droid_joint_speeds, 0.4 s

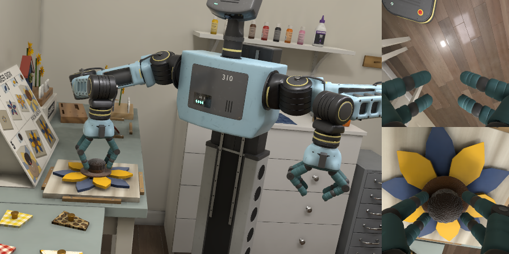R joints 58 53 -60 119 -105 102 95, 411 -196 911, -1 0 -100, -81 58 1, 47, tips 18 -32 131, 19 32 131, -19 31 131, -19 -31 131. L joints 66 109 -64 134 -82 87 131, 301 394 971, 0 0 -100, -26 97 0, 34, tips 18 25 109, 19 -25 110, -19 -25 110, -19 25 109. Torso joints 676. Base. Camera 1260 605 1355, -83 -49 -26, -53 84 12

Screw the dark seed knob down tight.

[0.09, 0.04, -0.11, -0.01, 0.05, -0.07, -2.08, 0.58, 0.000, 0.000, 0.000, 0.000, 0.000, 0.000, 0.000, 0.000, 0.000, 0.000, 0.000, 0.000, 0.00, 0.00, 0.00, 0.00, 0.00, 0.00, 0.00, 0.70, 0.000, 0.000, 0.000, 0.000, 0.000, 0.000, 0.000, 0.000, 0.000, 0.000, 0.000, 0.000, 0.000, 0.000, 0.000, 0.000]
